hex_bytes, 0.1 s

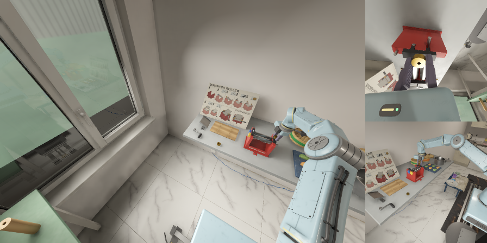R 604 605 501, 0 100 0, -17 0 -99, 26. Base. Camera 749, 0 67 74, 100 0 0

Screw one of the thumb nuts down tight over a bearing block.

7ED7FC802801801984FE8800800800
